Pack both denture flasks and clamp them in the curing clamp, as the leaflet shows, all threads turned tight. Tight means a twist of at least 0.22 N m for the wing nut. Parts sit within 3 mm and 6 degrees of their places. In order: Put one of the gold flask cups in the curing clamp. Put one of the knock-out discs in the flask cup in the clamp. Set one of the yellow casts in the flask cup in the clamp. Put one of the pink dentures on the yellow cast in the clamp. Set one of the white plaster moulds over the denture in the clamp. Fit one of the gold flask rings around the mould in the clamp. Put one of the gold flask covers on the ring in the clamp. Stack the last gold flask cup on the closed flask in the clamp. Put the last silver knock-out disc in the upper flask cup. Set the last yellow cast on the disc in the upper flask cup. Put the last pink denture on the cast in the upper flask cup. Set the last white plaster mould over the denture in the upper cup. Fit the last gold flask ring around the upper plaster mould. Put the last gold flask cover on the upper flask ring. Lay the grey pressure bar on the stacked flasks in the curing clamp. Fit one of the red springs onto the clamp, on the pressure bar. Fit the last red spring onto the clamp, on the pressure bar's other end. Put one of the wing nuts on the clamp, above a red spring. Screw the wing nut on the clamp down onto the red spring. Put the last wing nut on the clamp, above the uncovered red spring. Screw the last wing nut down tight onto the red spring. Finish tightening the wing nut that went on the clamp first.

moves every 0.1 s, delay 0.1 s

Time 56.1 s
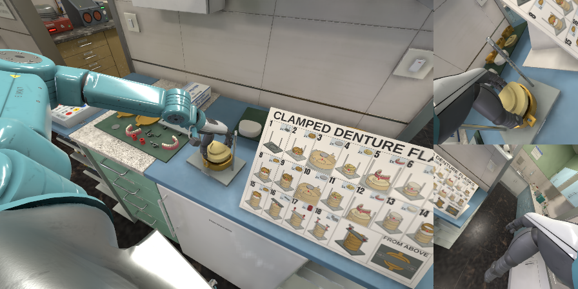C544 R622524193500600500564500577096t515488623i521606624m504606625e588528130 L500613361500600500417500445074t516496625i524405626m506409625e413540332 E540544

hold
hold
L501500501
L502501501501501500500
L502503501501502500500
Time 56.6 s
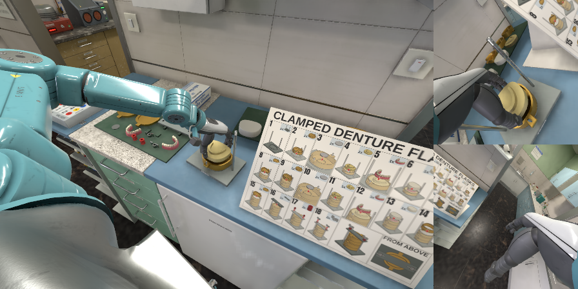C544 R622524193500600500564500577096t515488623i521606624m504606625e588528130 L500613361500600500417500445074t515496624i524405626m506409625e413540333 E540544

L501505500
L500506500
L500505500
L500505500
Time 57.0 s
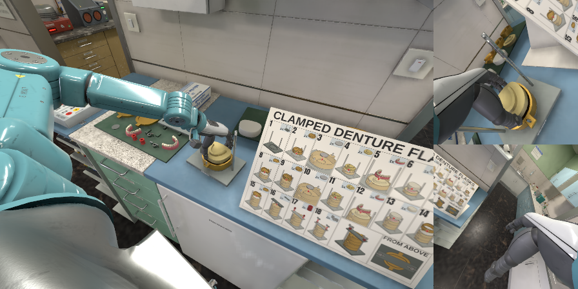C544 R622524193500600500564500577096t515488623i521606624m504606625e588528130 L500616361500600501416500446074t515496624i524405626m506409625e414540333 E540544

L500505500
L500504500
L500503500
L500503500
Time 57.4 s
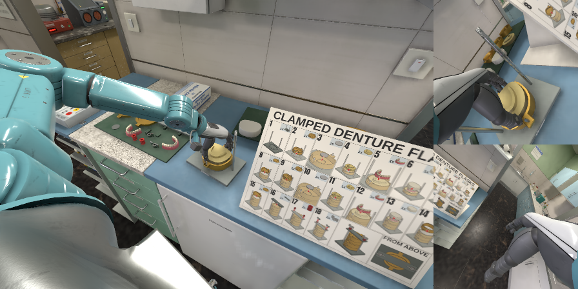C544 R622524193500600500564500577096t515488623i521606624m504606625e588528130 L500617361500600501416501446074t515496624i524405626m506409625e415541334 E540544

L499503500
L500500500
hold
hold
hold
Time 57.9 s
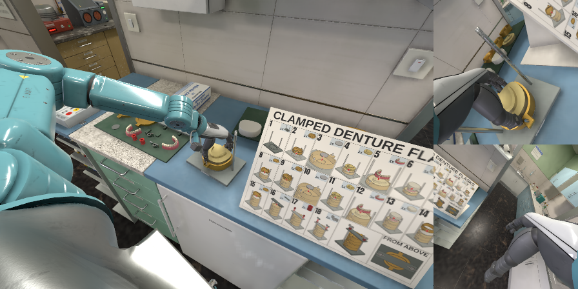C544 R622524193500600500564500577096t515488623i521606624m504606625e588528130 L500618361500600501416501446074t515496624i524406626m506410625e415541334 E540544

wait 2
Lt500486500i500506501m500508500
Lt500496500i500502500m500502500
Lt500501500i500499500m500499500
Lt500501500i500498500m500499500
Lt500501500i500498500m500498500
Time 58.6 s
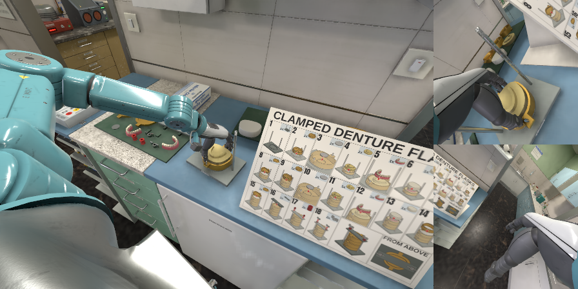C544 R622524193500600500564500577096t515488623i521606624m504606625e588528130 L500618361500600501416501446076t515498624i524405626m506409625e415541334 E540544

Lt500502500i500498500m500497500
Lt500506500i500497500m500493500
Lt500506500i500496500m500493500
Li500499500
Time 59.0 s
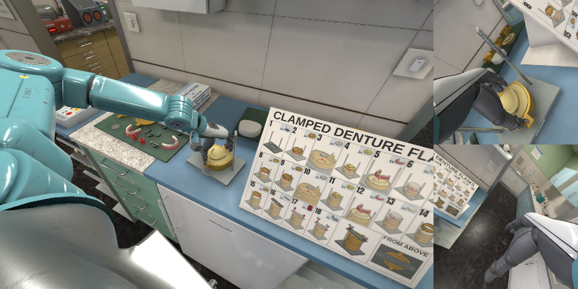C544 R622524193500600500564500577096t515488623i521606624m504606625e588528130 L500618361500600501416501446083t515501624i524402626m506405625e415541334 E540544

Li500502500
L500498500m501500500
L500492500m501501500
L499486500
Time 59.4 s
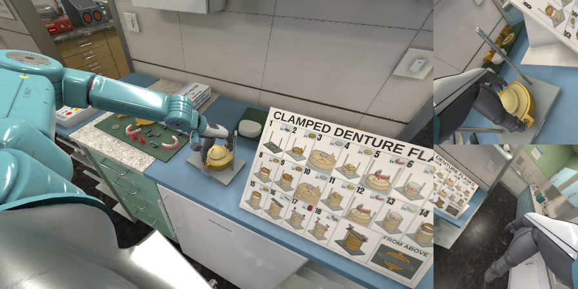C544 R622524193500600500564500577096t515488623i521606624m504606625e588528130 L500617361500600501416501446089t515505624i524402626m506401625e415541334 E540544

L500486500m500501500
L500489500
L500494500
L500498500
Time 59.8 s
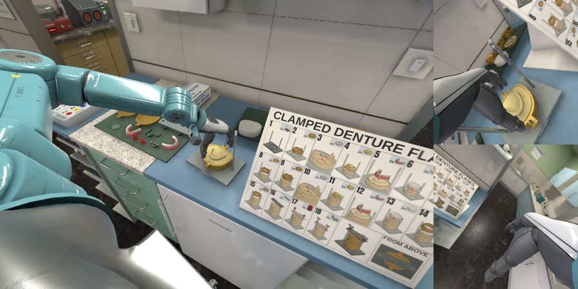C544 R622524193500600500564500577096t515488623i521606624m504606625e588528130 L500612361500600501416501446088t515505624i524402626m507401625e413540333 E540544

hold
hold
hold
L495489494t500496500i500502500m500504500
L489478486t500490500i500508500m500509500
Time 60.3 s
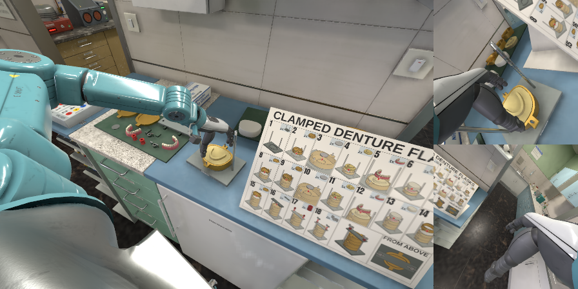C544 R622524193500600500564500577096t515488623i521606624m504606625e588528130 L500611361500600501416500446088t515505624i524402626m507402625e413540332 E540544

L479479475t500488500i500511500m500512500
L470489467t500488500i500510499m500512500
L461497470500498500500t500488500i500510500m500512500
L455501481500495500500t500489500i500511500m500512500
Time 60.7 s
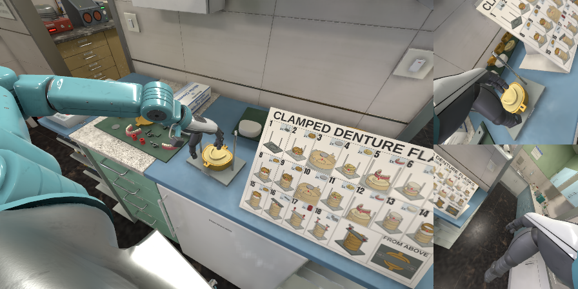C544 R622524193500600500564500577096t515488623i521606624m504606625e588528130 L492604352500600501416501446065t515493624i524413626m507414625e401542323 E540544

L452504498499494501500t500490500i500512500m500512500e469518454
L453505514499494501500t500491500i500511500m500505500
L455506525499493500500t500496500i500506500m500505500
L456506530500492500500t500498500i500504500
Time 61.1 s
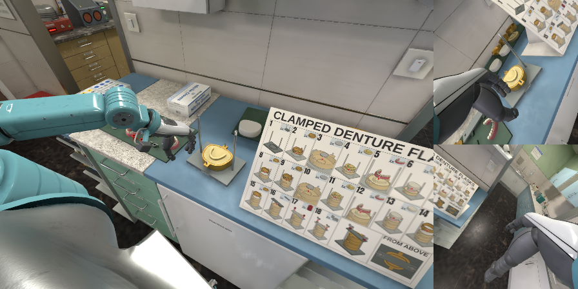C544 R622524193500600500564500577096t515488623i521606624m504606625e588528130 L470606351500600501421501438037t515479624i524428626m507427625e388549305 E540544

L458506533500491500500t500501500i500501500m500501500e494505485
L459506534500491501500t500495499i500504499m500502499e497504492
L459506534500491501500t500498500i500501500m500501500e499501497
L459506533500491501500t500497500i500502500m500502500e500502499
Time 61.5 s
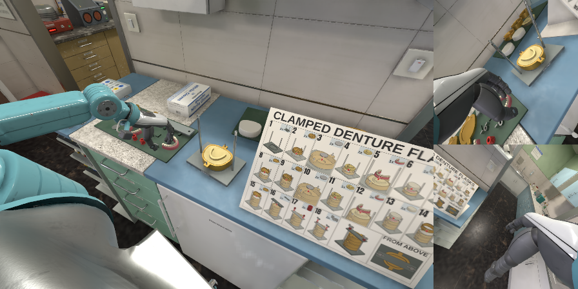C544 R622524193500600500564500577096t515488623i521606624m504606625e588528130 L452608365500600500430500429031t515477624i524432625m506430625e385551298 E540544

L459505533500491500500t500492498i500503499m500504499
L459505533500492500500t499500500i500499500m500500501
L459506533500492500500t500502500
L459506533500492501500t500504501m500498501e505501511
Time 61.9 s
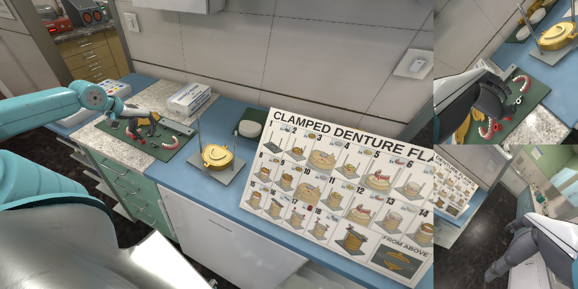C544 R622524193500600500564500577096t515488623i521606624m504606625e588528130 L435611379500600500439500421026t515473624i524433625m506432625e385551299 E540544

L459506533500492501500
L460507533501492500500
L463508530501493500500
L467510526500494501500
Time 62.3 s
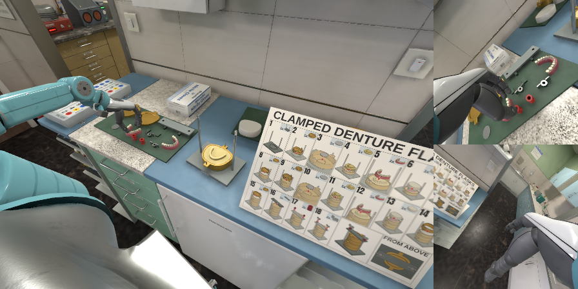C544 R622524193500600500564500577096t515488623i521606624m504606625e588528130 L418613393501600500448500414030t515476624i524431625m506431626e388550304 E540544

L477511518
L488511509501498501500
L495507504
hold
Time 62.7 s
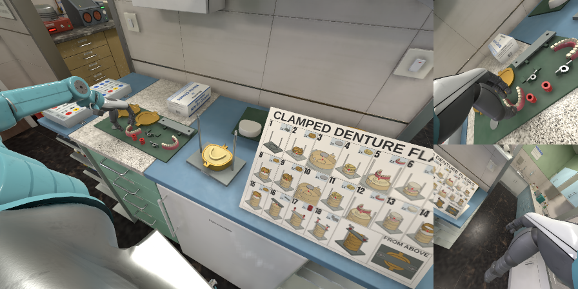C544 R622524193500600500564500577096t515488623i521606624m504606625e588528130 L410617399500600500452500412030t515476624i524431625m506431626e392549311 E540544

hold
hold
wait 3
L501510499
L501518499499501499500
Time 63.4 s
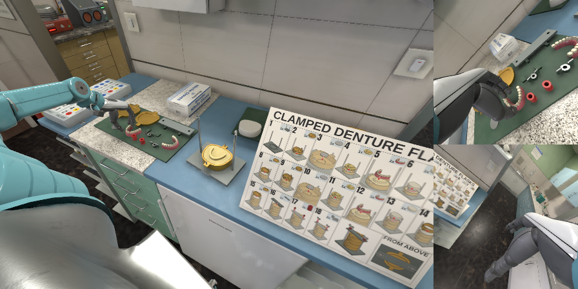C544 R622524193500600500564500577096t515488623i521606624m504606625e588528130 L410618400500600500452500412030t515476624i524431625m506431626e392549311 E540544

L500519500e507495511
L500515501500500500500e506494509
L500509500
L500503500
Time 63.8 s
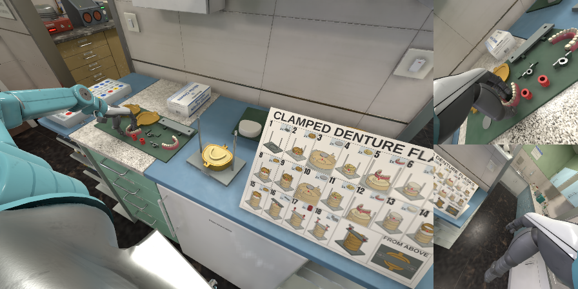C544 R622524193500600500564500577096t515488623i521606624m504606625e588528130 L410625399500600499452500412030t515476624i524431625m506431626e394548315 E540544

hold
L500500500
Lt500497500i500502500m500504500
Lt500495500i500505500m500506500
Lt500495500m500506500
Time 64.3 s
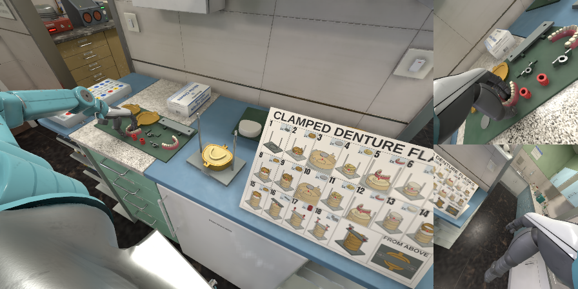C544 R622524193500600500564500577096t515488623i521606624m504606625e588528130 L410626399500600500452500412029t515475624i524431625m506432626e394548315 E540544

Lt500496500i500505500m500506499
Lt500496500i500505500m500506499
Lt500496500i500505500m500506500
Lt500501500i500505500m500499500
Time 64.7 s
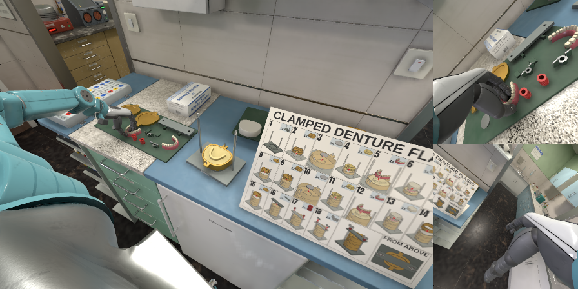C544 R622524193500600500564500577096t515488623i521606624m504606625e588528130 L410626399500600500452500412018t515471624i524437626m507439625e394548315 E540544

Li500506500m500499500
Lt500496499i500502499m500503499
Lt501490498m500506499
Lt501486497i499502499m499507498
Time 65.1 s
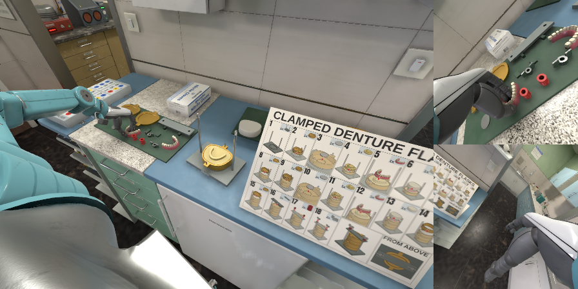C544 R622524193500600500564500577096t515488623i521606624m504606625e588528130 L410626399500600500452500412017t515472625i524442626m507440625e394548315 E540544

Li499504499
Li499506498
hold
Lm500506497
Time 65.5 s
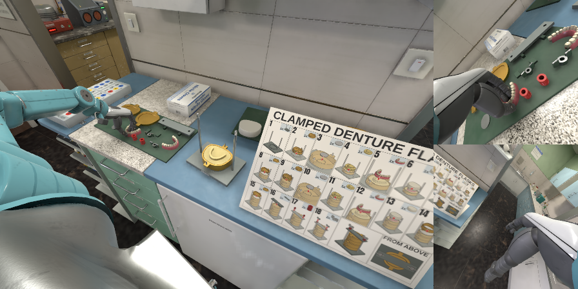C544 R622524193500600500564500577096t515488623i521606624m504606625e588528130 L410626399500600500452500412014t515469625i524440626m506441626e394548315 E540544

hold
hold
L501492500
L502481500
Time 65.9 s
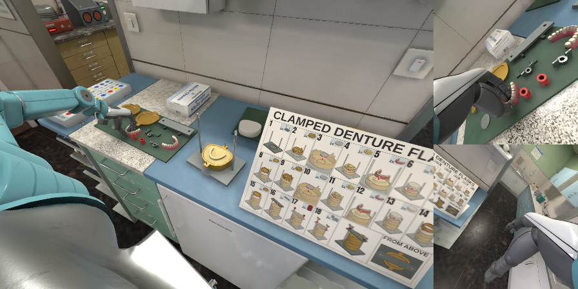C544 R622524193500600500564500577096t515488623i521606624m504606625e588528130 L410626399500600500452500412013t515470625i524441625m507442625e394548315 E540544

L509469499
L517461498
L530463497
L542471497
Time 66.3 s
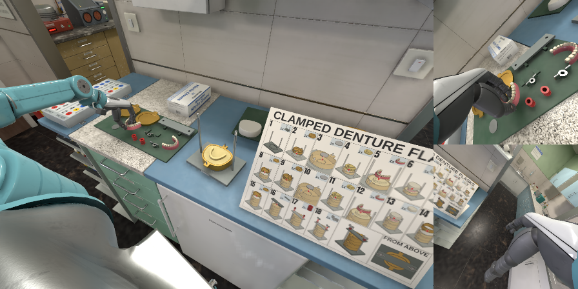C544 R622524193500600500564500577096t515488623i521606624m504606625e588528130 L414614399500600500452500412013t515470625i524441625m507442625e391547311 E540544

L551481497
L554489496
L555493495
L556495495
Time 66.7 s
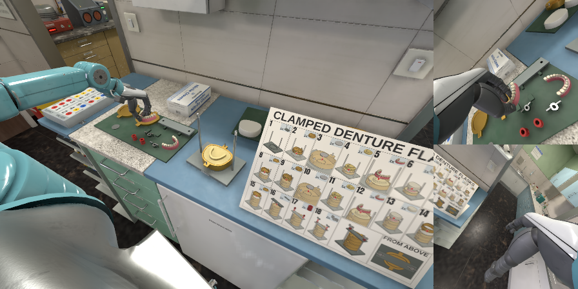C544 R622524193500600500564500577096t515488623i521606624m504606625e588528130 L433605398500600500452500412013t515470625i524441625m507442625e392545312 E540544

L556495495
L555495495
L555494495500500499500
L555494495
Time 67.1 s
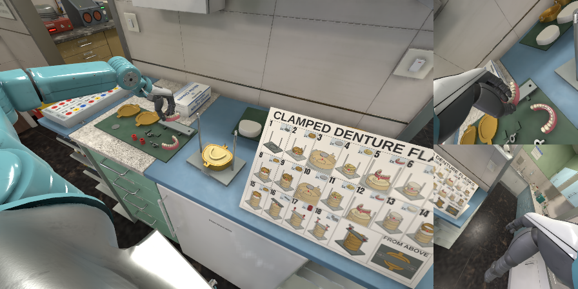C544 R622524193500600500564500577096t515488623i521606624m504606625e588528130 L457603395500600500452500412013t515470625i524441625m507442625e398543320 E540544

L555495495
L554496495
L554497490t502488497i499504499m499505498
L551498484500501500500e530493520
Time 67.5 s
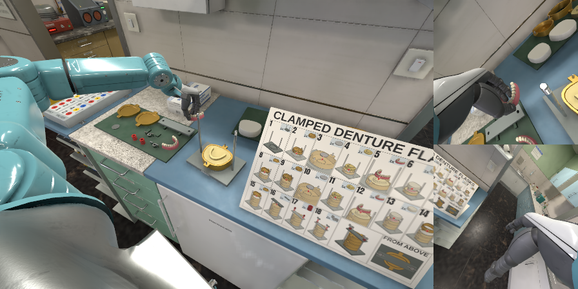C544 R622524193500600500564500577096t515488623i521606624m504606625e588528130 L480601393500600500452500412013t515470625i524441625m507442625e409541330 E540544

L543503473500503500500
L532507462500505499500
L515514453500506500500
L502516450500507500500
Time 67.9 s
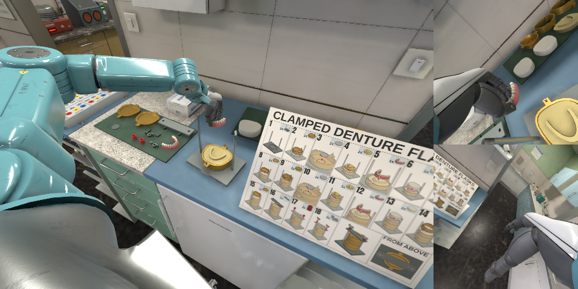C544 R622524193500600500564500577096t515488623i521606624m504606625e588528130 L497601385500600500449500414013t516469625i523440626m506442625e418540336 E540544

L495518452499506500500
L494518458499505500500
L496516472500504500500
L498514485
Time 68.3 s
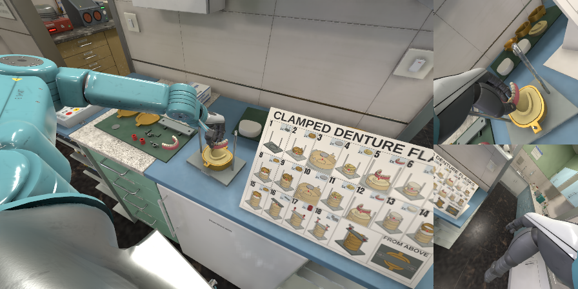C544 R622524193500600500564500577096t515488623i521606624m504606625e588528130 L498609363500600500441500419013t516469625i523440626m506442625e413542333 E540544

L499508494499501500500
L500503498
hold
hold
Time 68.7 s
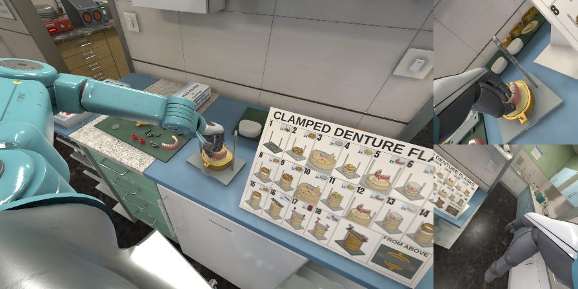C544 R622524193500600500564500577096t515488623i521606624m504606625e588528130 L497613358500600500440500420013t516469625i523440626m506442625e412543332 E540544

hold
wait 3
L500502501t500489497
L500504501
L500505501
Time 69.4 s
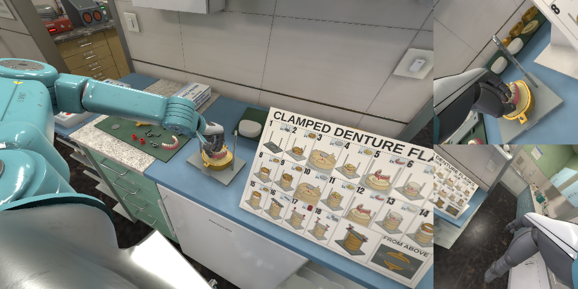C544 R622524193500600500564500577096t515488623i521606624m504606625e588528130 L497613359500600499440500420013t515469625i523440626m506441625e412543332 E540544

L500506500
L500506500
L500506500
L500505500
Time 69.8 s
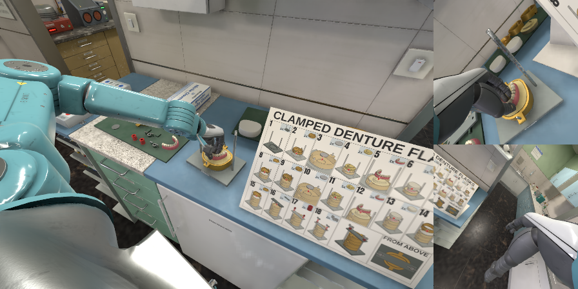C544 R622524193500600500564500577096t515488623i521606624m504606625e588528130 L497616359500600499440500420013t515469625i523440626m506441625e413544333 E540544

L500504500
L500503500
L500500500
hold
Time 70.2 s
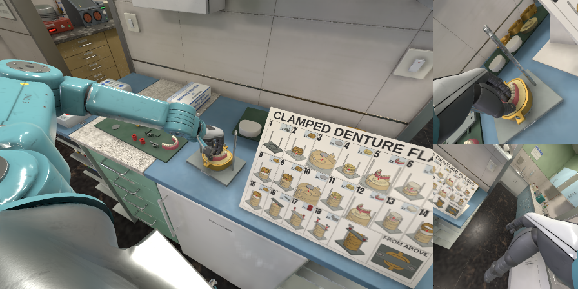C544 R622524193500600500564500577096t515488623i521606624m504606625e588528130 L498617359500600500440500420013t515469625i523440626m506441625e413544333 E540544

hold
hold
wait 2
Lt500491497m500504498
Lt500497499i500502499m500502499
